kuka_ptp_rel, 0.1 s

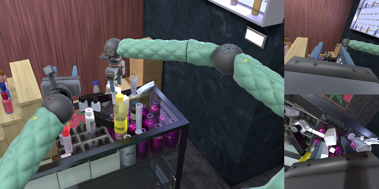R joints 97 1 -107 47 105 -82 4, 1004 104 110, 1 -1 -100, 64 -77 2, 57. L joints 67 82 -55 128 26 -28 66, 750 384 409, 94 -34 1, -34 -94 0, 56. Torso joints 563. Base. Camera -106 534 916, 72 -37 -59, -45 -89 2

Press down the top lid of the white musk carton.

R: PTP_REL {A1 0.00, A2 -0.07, A3 0.08, A4 -0.27, A5 0.04, A6 -0.15, A7 -0.17}
R: GRIP(17.2)
